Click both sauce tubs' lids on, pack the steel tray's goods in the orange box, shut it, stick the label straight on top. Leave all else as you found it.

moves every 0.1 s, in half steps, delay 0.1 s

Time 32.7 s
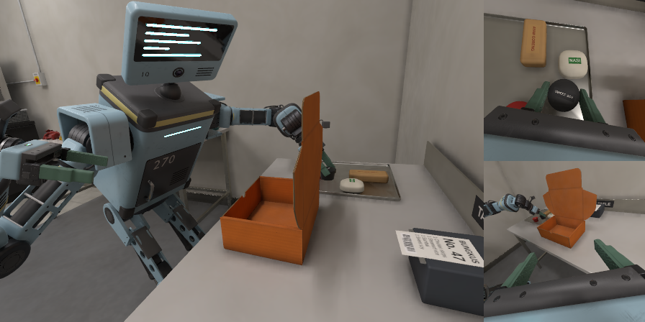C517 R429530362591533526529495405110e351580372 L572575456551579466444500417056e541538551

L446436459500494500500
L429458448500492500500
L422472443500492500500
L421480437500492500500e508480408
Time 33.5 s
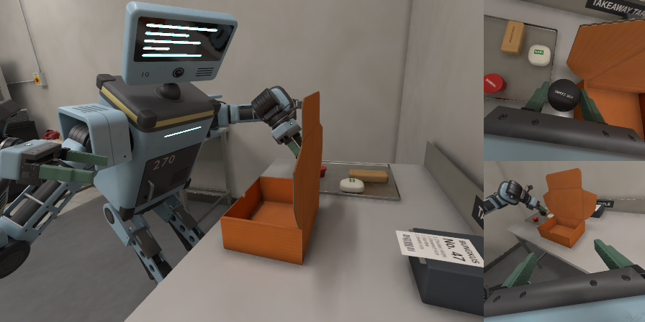C517 R429530362591533526529495405110e351580372 L544557432554579471453500412056e544529514

L440502416500494500500e475468401
L444502416500494500500e467470402
L448502421498494500500e462468409
L459504437498494500500e466468432
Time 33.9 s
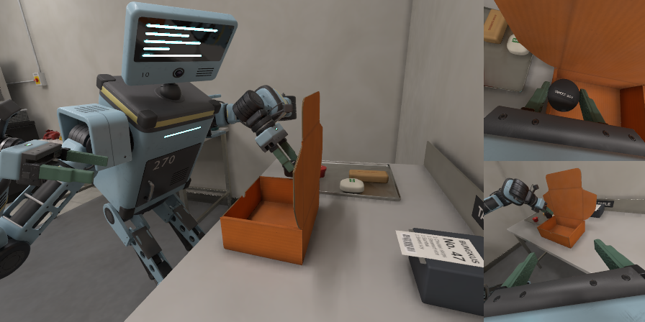C517 R429530362591533526529495405110e351580371 L533557417556579475458501409056e539524498

L472502457
L487500480
L497500493500500500500
L500500500
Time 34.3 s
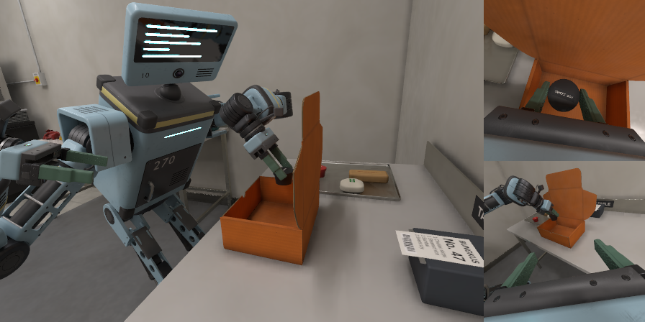C517 R429530362591533526529495405110e351580371 L526557407557579476460500408056e533520487

hold
hold
hold
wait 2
L519506495
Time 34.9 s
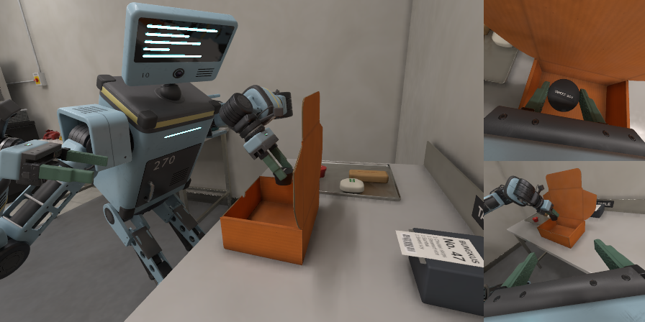C517 R429530362591533526529495405110e351580371 L526557407557579476461500408056e533520487

L536518488
L543540485500502500500
L536560488
L523574494
